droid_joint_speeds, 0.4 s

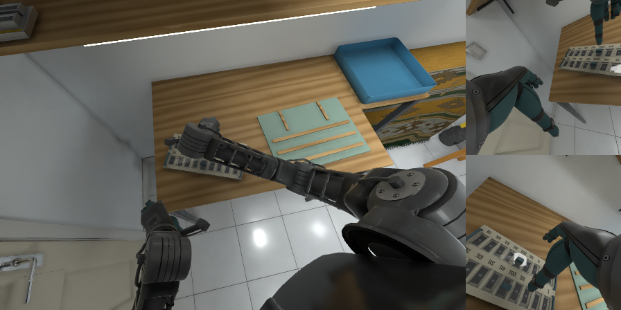R joints 18 15 -29 110 -19 -112 72, 505 -219 139, 0 -3 -100, 58 -82 3, 96, tips 15 -12 123, 23 104 125, 7 107 125, -10 40 66. L joints 15 20 -51 136 -6 -107 52, 368 48 179, 0 0 -100, -100 0 0, 96, tips 15 12 123, 21 -106 124, 4 -106 125, -13 -107 122. Torso joints 555. Base. Head -45 66. Camera 202 -42 756, 29 -29 -91, -71 -71 0

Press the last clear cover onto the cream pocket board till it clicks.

done
